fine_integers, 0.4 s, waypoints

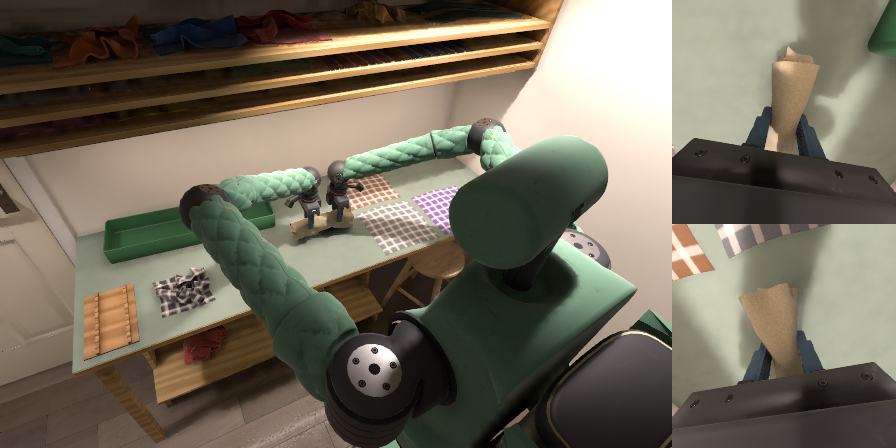R 838 -190 77, -1 0 -100, -99 14 1, 34. L 855 -72 78, 0 0 -100, 99 -14 0, 34. Base. Camera -77 426 1045, 61 -41 -68, -52 -85 4
83757,-18994,7723,20575,-23691,-89,3374,85528,-7183,7822,-23757,-20533,-37,3368,0,0,0

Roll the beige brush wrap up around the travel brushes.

86039,-19239,11187,20579,-23705,-77,3167,87786,-7420,11325,-23767,-20556,-27,3209,1,-1,1
